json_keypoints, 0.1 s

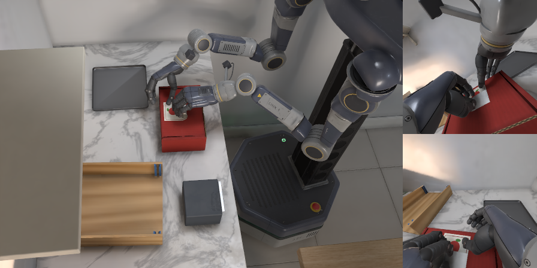R 542 -121 98, 23 63 -74, 94 -34 0, 35, tips 14 25 124, 21 75 125, 4 74 125, -12 75 122, -28 76 109. L 488 -74 103, 49 -9 -87, -86 15 -50, 10, tips 15 -35 123, 21 -57 124, 4 -62 125, -13 -60 122, -28 -62 109. Base. Camera 758 767 1321, -21 -50 -84, -95 30 6
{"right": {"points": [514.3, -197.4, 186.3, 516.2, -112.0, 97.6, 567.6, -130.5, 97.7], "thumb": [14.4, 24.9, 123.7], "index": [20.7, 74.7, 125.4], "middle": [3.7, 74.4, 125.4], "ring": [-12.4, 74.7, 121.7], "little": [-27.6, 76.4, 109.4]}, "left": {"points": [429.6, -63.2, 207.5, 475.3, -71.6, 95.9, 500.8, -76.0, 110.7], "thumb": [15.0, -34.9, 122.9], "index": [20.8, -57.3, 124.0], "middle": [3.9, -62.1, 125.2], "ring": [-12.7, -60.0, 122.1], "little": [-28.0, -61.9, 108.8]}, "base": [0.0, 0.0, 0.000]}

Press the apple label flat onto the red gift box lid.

{"right": {"points": [514.1, -196.9, 183.1, 510.8, -110.3, 94.1, 571.3, -131.9, 94.1], "thumb": [9.9, 14.8, 124.7], "index": [20.7, 74.9, 125.2], "middle": [3.8, 74.8, 125.2], "ring": [-12.4, 74.8, 121.8], "little": [-28.0, 76.5, 109.4]}, "left": {"points": [431.0, -63.0, 204.0, 481.0, -71.7, 94.9, 498.2, -74.6, 104.8], "thumb": [16.0, -38.0, 121.9], "index": [21.0, -57.1, 123.6], "middle": [3.9, -60.1, 124.3], "ring": [-12.6, -56.2, 121.8], "little": [-27.8, -58.9, 108.8]}}
